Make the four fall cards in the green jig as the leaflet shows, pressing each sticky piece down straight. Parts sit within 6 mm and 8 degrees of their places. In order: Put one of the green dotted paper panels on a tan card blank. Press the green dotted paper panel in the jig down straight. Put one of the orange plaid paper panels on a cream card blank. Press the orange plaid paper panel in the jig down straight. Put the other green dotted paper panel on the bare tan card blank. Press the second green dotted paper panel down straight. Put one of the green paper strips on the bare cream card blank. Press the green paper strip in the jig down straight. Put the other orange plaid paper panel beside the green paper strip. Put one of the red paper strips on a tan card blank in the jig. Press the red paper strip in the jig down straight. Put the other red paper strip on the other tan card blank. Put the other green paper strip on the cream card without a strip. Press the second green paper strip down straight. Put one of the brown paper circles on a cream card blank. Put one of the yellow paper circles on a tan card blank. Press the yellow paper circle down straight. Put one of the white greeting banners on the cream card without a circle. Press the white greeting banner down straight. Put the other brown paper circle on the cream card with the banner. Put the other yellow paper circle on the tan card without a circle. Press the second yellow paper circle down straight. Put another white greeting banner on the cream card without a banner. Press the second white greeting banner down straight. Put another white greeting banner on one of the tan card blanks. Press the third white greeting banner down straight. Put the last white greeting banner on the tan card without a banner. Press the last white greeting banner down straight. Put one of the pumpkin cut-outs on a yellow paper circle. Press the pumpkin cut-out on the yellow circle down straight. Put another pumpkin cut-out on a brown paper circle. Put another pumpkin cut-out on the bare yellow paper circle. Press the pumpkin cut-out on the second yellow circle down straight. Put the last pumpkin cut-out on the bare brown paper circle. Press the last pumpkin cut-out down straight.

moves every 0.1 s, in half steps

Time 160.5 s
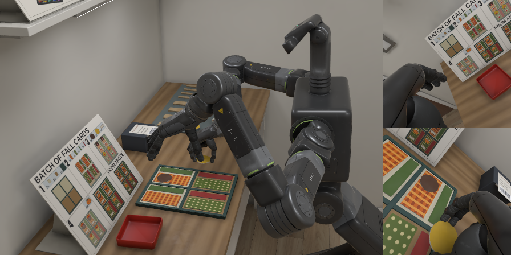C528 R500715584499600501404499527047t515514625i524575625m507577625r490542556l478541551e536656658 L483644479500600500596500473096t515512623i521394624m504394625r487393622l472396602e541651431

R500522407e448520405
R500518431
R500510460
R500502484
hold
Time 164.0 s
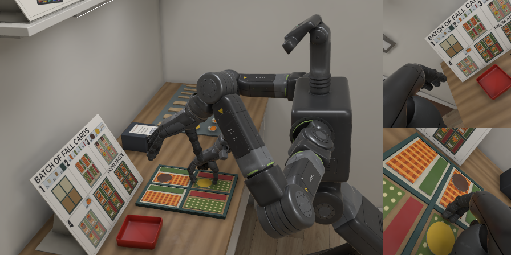C528 R501728571499600500404499527061t515509625i523585626m507585626r490540566l478539559e528665643 L483644479500600500596500473096t515512623i521394624m504394625r487393622l472396602e541651431

R535480495497500491500e499486496
R550486489496500489500
R550502489498500490500
R531514495
R510516500
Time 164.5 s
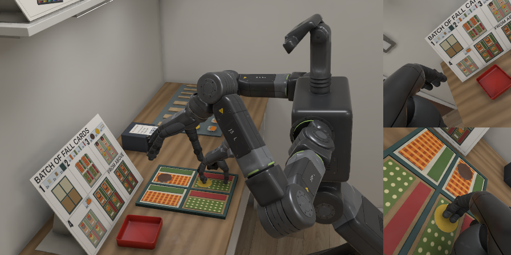C528 R511727569506600499404506527061t515509625i523585626m507585626r490540566l478539560e528665642 L483644479500600500596500473096t515512623i521394624m504394625r487393622l472396602e541650431

R500510502
Rm500501500
hold
R502504502498500498500m500502500
Ri501501500
hold
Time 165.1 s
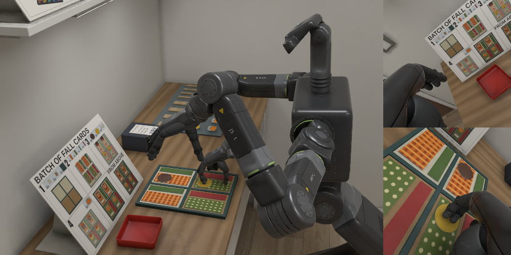C528 R510728569506600498404506527060t515509625i523584625m506584625r490540566l478539560e528666642 L483644479500600500596500473096t515512623i521394624m504394625r487393622l472396602e541650430

R502500502t500502500i501498500m500498501
R499480506t500507500i500492500m500492501
R494460515t500511500i500488500m500488500
R480454539500500500500t500511500i500488500m500487500
R467464568t500510500i500495500m500494500e527466563
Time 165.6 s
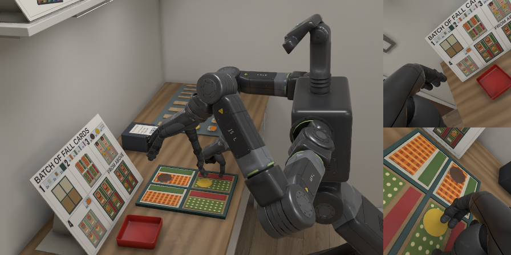C528 R508721574507600498404507527037t515520625i524572625m506572626r490540566l478539560e529663646 L483644479500600500596500473096t515512623i521394624m504394625r487393622l472396602e541650431

R456478592t500503500i500495500m500495500e542470583
R448484605500500502500t500504500
R443486611t500502499m500497499
R445488611t500508498i499496499m500496498r500500498l501500498
R447488611t500502500i500499500m499500500r500500501l501500500
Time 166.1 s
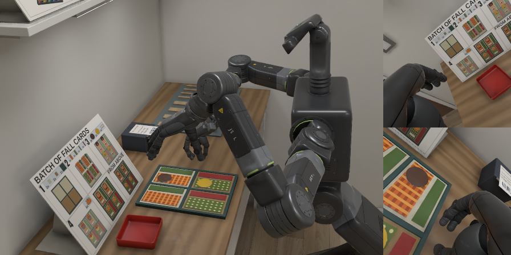C528 R495718600506600498404506527025t515527624i523567625m506567624r490540565l479539559e542658666 L483644479500600500596500473096t515512623i521394624m504394625r487393622l472396602e541651431

R453490612502500502500m500501500r500500501e561488562
R458490615m500502501l500500501e562486556
R464490618t500499500i500501500e561490550
R472492619500500502500e566498548
R478492622e566500544
